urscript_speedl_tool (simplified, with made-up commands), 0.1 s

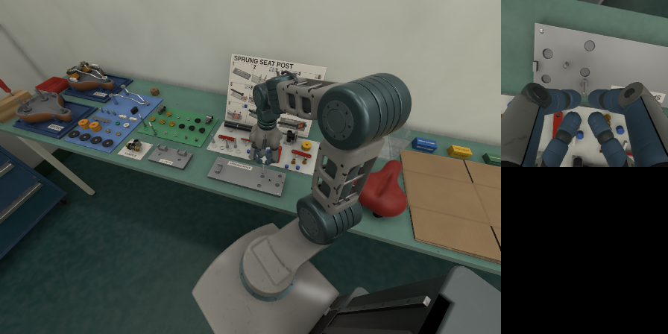R 51 576 487, 0 100 0, -60 0 80, 20, tips 0 -19 158, 19 0 157, 0 20 157, -19 0 158. Camera 1465, 0 79 61, 100 0 0

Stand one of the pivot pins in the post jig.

speedl(in_tool([-0.001, 0.003, 0.040, 0.00, 0.00, 0.00]), a=5)
rq_move(223)
set_thumb([0.000, 0.000, 0.000])
set_index([0.000, 0.000, 0.000])
set_middle([0.000, 0.000, 0.000])
set_ring([0.000, 0.000, 0.000])
